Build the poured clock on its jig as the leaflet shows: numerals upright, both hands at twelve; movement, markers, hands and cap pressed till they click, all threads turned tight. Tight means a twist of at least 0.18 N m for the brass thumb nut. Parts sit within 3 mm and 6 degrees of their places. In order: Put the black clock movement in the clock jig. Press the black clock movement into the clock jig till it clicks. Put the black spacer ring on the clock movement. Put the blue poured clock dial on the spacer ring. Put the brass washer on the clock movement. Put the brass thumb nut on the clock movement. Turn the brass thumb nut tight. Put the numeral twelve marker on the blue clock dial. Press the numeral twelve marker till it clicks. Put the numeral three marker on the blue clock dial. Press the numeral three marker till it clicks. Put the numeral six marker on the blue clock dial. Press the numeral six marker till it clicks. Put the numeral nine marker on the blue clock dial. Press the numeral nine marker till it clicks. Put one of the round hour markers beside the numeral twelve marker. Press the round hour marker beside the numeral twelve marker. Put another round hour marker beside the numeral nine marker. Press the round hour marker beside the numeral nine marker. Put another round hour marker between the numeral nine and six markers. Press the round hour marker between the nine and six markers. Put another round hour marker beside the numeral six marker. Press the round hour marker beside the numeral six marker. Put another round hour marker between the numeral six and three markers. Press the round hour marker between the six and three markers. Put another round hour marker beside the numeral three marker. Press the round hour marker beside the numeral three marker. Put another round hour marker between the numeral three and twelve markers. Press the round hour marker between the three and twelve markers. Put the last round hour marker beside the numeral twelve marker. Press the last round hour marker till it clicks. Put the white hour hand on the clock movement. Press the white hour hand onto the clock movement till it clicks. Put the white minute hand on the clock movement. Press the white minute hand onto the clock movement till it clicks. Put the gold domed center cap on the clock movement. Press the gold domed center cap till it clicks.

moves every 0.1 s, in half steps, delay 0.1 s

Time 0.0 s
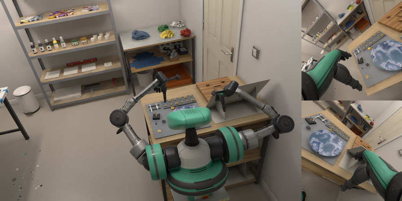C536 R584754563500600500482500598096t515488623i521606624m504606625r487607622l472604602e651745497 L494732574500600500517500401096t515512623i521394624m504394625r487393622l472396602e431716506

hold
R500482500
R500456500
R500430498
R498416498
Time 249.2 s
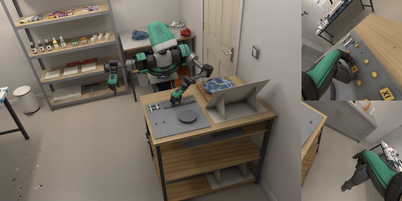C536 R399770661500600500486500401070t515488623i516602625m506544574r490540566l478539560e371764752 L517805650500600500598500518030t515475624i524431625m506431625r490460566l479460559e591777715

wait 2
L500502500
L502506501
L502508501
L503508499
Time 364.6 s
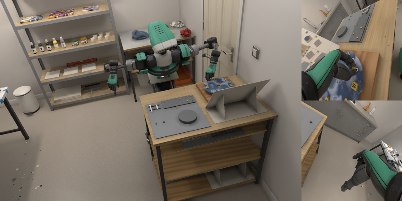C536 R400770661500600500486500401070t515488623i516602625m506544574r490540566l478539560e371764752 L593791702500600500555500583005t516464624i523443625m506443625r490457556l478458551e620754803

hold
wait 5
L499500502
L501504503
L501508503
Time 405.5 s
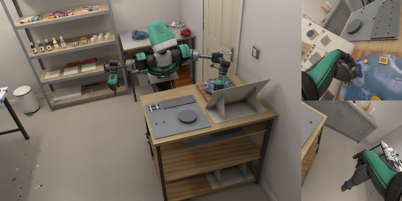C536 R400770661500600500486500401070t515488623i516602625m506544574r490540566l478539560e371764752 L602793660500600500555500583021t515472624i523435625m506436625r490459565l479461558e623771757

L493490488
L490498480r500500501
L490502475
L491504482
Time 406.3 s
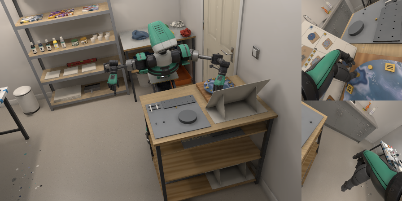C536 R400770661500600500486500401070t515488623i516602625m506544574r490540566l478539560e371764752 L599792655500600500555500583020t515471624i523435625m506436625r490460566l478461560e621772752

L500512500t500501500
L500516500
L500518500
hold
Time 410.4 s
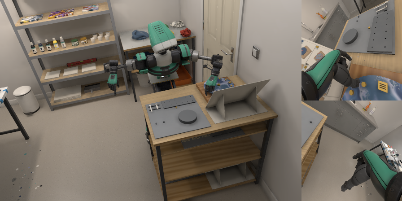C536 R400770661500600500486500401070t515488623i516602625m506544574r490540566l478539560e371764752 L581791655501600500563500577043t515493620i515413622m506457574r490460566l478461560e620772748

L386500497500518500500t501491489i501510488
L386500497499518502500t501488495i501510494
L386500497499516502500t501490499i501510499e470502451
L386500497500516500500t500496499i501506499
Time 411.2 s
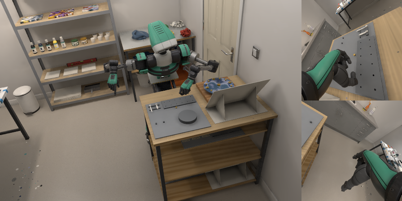C536 R400770661500600500486500401070t515488623i516602625m506544574r490540566l478539560e371764752 L533791654501600500580499560017t516477606i518432608m506457574r490460566l478461560e606774727

L385500499499516502500i500503499r500500499l501500499e441492448
L386500497500516500500i500501500r499500500l501500500
L386498497500516500500t500499500i500501499
L386500497499516502500t500499500i500499500
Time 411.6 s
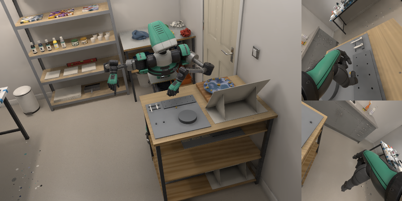C536 R400769661500600500486500401070t515488623i516602625m506544574r490540566l478539560e371764752 L509791654501600501587499550014t517475606i518434608m506457574r490460566l479461559e592773716

L386502497497518501500t500499500
L388506498497518501500
L396522500499516502500e424496473
L411546500500512500500r501500500
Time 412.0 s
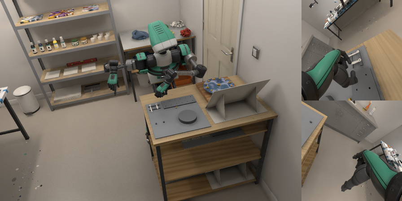C536 R400770661500600500486500401070t515488623i516602625m506544574r490540566l478539560e371764752 L485792654500600500592500538013t517473606i518433608m506457574r490460566l479461560e575772707

L441556499500508500500
L472554498
L494540499
L500520500
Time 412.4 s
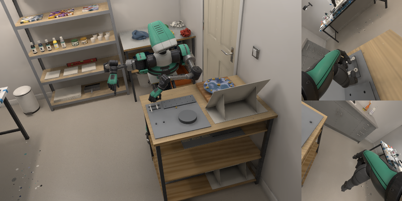C536 R399770661500600500486500401070t515488623i516602625m506544574r490540566l478539560e371764752 L474803654501600501594499534013t517473606i518433608m506457574r491460566l479461560e565775705

L502506501497500501500
hold
hold
hold
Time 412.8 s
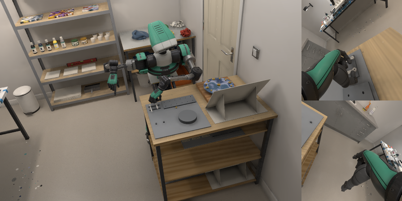C536 R400770661500600500486500401070t515488623i516602625m506544574r490540566l478539560e371764752 L474804654500600500594500534013t517473606i518433608m506457574r491460566l479461560e566776705

hold
L500500500
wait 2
L500502500
L500506500
L500510500
L502510501
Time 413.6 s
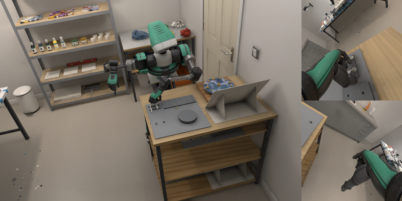C536 R400770661500600500486500401070t515488623i516602625m506544574r490540566l478539560e371764752 L474805654500600500594500534013t517473606i518433608m506457574r491460566l479461560e565777705

L502510501
L500510500
L500512500
L500512500
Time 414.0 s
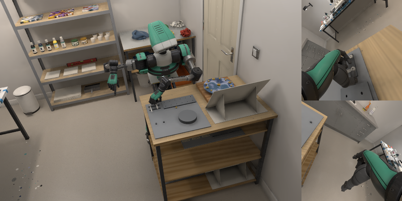C536 R400770661500600500486500401070t515488623i516602625m506544574r490540566l478539560e371764752 L474808654500600500594500534013t517473606i518433608m506457574r491460566l479461560e566778706

L500510500
L501508498
L500508500
L502508501
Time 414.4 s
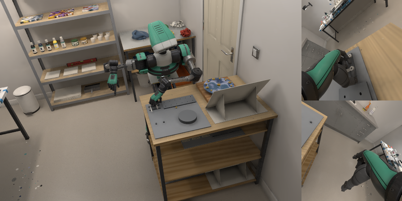C536 R400770661500600500486500401070t515488623i516602625m506544574r490540566l478539560e371764752 L475810654500600500594500534013t517473606i518433608m506457574r491460566l479461560e566779706

L502508501
L500508500
L500498500
Li499499501
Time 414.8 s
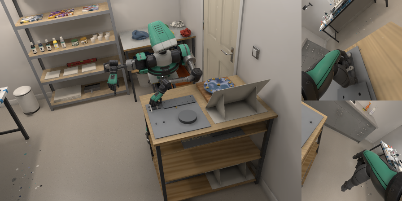C536 R400769662500600500486500401070t515488623i516602625m506544574r490540566l478539560e371764752 L475811654500600500594500534013t517473606i518434607m506457574r491460566l479461560e566780706

hold
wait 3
Lt500497500i500503500
Lt500495500i500505500
hold
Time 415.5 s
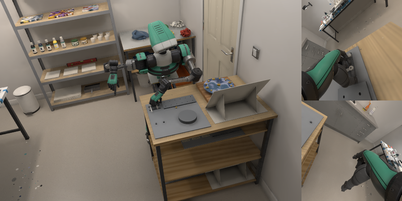C536 R400770661500600500486500401070t515488623i516602625m506544574r490540566l478539560e371764752 L475811654500600500594500534011t517472606i517434608m506457574r491460566l479461560e566780706

Li501505500
Li501505500
Lt500498500i500505500
Lt500497500i500505500
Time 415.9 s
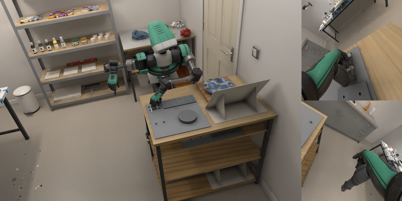C536 R400770661500600500486500401070t515488623i516602625m506544574r490540566l478539560e371764752 L475811654500600500594500534004t517468606i518440608m506457574r491460566l479461560e566780706

Lt501500500i500501500
Lt501499499i501503498r500500499l500500499
Lt500496498i501505497m500500497r500500497l500500498
Lt500495497i501506496l501500497
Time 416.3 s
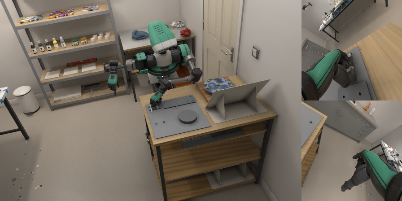C536 R400770661500600500486500401070t515488623i516602625m506544574r490540566l478539560e371764752 L475811654500600500594500534003t518468606i519441608m506457574r491460566l479461559e566780706

Li501506497m500500497r499500497
Lt500495497m500500497r499500497l501500497
Lt500497499i501505498m500500497r500500497
Lt500498499i501504498m500500497r500500497l500500498
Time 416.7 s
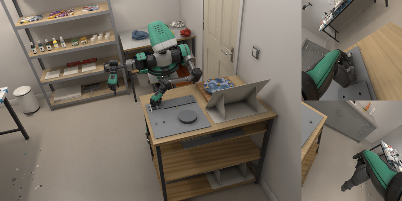C536 R400770661500600500486500401070t515488623i516602625m506544574r490540566l478539560e371764752 L475811654500600500594500534003t518467606i518441608m506457569r490460562l479461556e566780706

Lm500500497r500499498l500499499
L500494500m500499498
L500484500i500504498l500499500
L500468500
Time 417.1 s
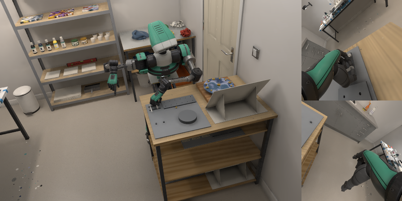C536 R400770661500600500486500401070t515488623i516602625m506544574r490540566l478539560e371764752 L475810654500600500594500534003t518467607i519441608m506456566r490459559l479460554e566779706

L499454502
L499430502
L505412503
L530410507
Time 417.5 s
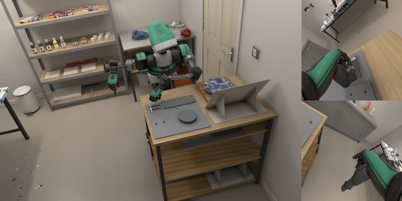C536 R400770661500600500486500401070t515488623i516602625m506544574r490540566l478539560e371764752 L475798654500600500594500534004t518467607i518441608m506456566r490459559l479460554e565775705

L559426515502502501500
L585456520502504501500t499497498i501505498m500500501e567490516
L603482524r500499499l500499499e584504528
L612498526501504498500t499496498i501506497m500500499e587514536
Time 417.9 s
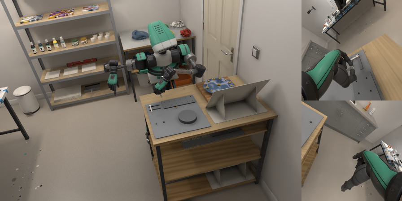C536 R399770661500600500486500401070t515488623i516602625m506544574r490540566l478539560e371764752 L488786657500600500595500532003t518467607i518441608m506456566r490459559l479460554e572770706

L611500528m500499498r500499498l500499498e582518541
L609502527503504499500t500495497i501507496m500500497r500499498e578518546
L610500525502504501500t501494497i502508496m500500498e574514550
L612502526502504501500r499499498l500500499e569510555
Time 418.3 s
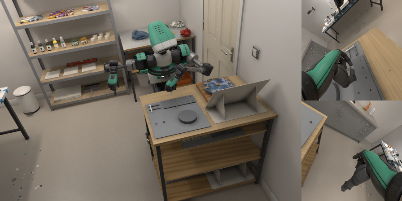C536 R399770661500600500486500401070t515488623i516602625m506544574r490540566l478539560e371764752 L511785662500600500595500530003t517467607i518441608m506456564r490457557l478459552e590773714

L611502528501504498500m500499499
L611502528501504498500
L612500526503504499500
L612500526503504499500
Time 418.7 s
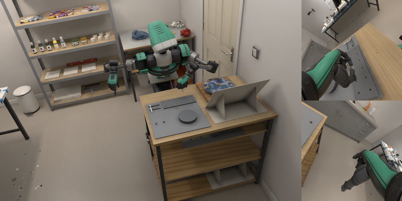C536 R400770661500600500486500401070t515488623i516602625m506544574r490540566l478539560e371764752 L534785667500600499596500528004t517467607i519442609m506455563r489457556l478459551e604775726

L612502526503504499500
L611502528502504501500
L611500528500504500500e537492562
L609500527501504498500e534488560
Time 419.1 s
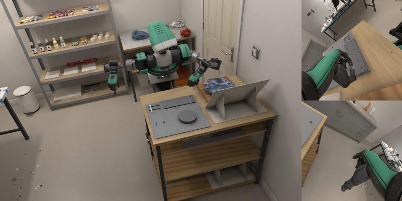C536 R400770661500600500486500401070t515488623i516602625m506544574r490540566l478539560e371764752 L557785672499600500597501525004t517467607i519442609m506455563r489457556l478459551e614776739

L610500525503504499500e527488555
L610502525
L610500525500504500500
L609500527501504498500
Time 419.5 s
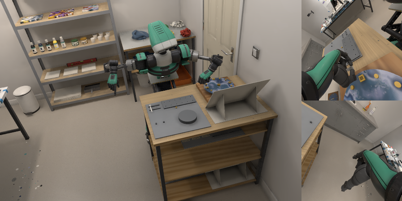C536 R400770661500600500486500401070t515488623i516602625m506544574r490540566l478539560e371764752 L580786677500600500597500523004t517467607i519442609m506455563r489457556l478459551e620774751

L609500527501504498500
L605502525501504498500
L597506524
L569516517501502498500
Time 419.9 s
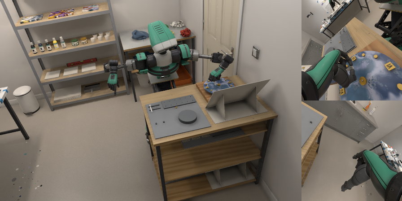C536 R400770661500600500486500401070t515488623i516602625m506544574r490540566l478539560e371764752 L603786682500600499598500520004t517467607i519442609m506455563r489457556l478459551e623772758

L540522510
L516518503
L504508500t502496498i500505497
L500502500t502498498i500504498m500501501r500500501l501500501
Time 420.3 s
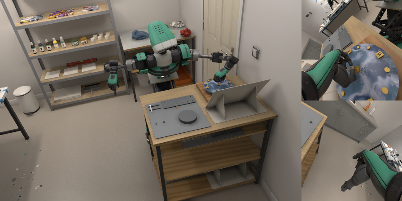C536 R400770661500600500486500401070t515488623i516602625m506544574r490540566l478539560e371764752 L611789684500600500598500520004t517467607i519442609m506455563r489457556l478459551e623772760

Lm500501502r500501502
Lm500501503r500501502l501501502
Lr500501502
hold
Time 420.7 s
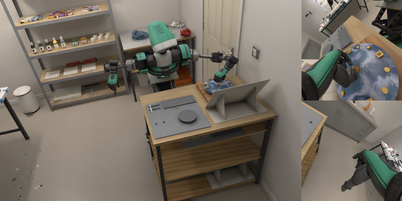C536 R400770661500600500486500401070t515488623i516602625m506544574r490540566l478539560e371764752 L611790684501600500598499520003t519467607i519441609m506456565r490458558l479459553e623772760

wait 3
L496502503
L495506502
L497508501t498498499m500500501l500500501
L500510500
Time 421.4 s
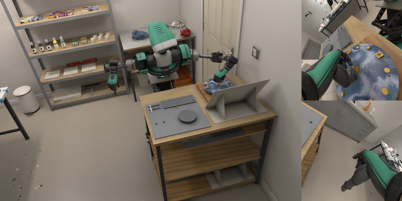C536 R400770661500600500486500401070t515488623i516602625m506544574r490540566l478539560e371764752 L610790684501600500598499520003t519467607i519441609m506456566r490458559l479460553e624772761

L500512500
L499512502e502496505
L499510502e501496507
L501510503e502498505
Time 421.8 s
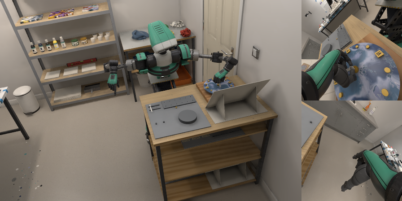C536 R400769661500600500486500401070t515488623i516602625m506544574r490540566l478539560e371764752 L610793684501600500598499520003t517467607i519441608m506456567r490458559l478460554e624772762

L502510501t501497498i501505497m500500499l501500499e501500503
L500508500t501497498r500499499l501499499
Lt500499499i500503498
L498502499
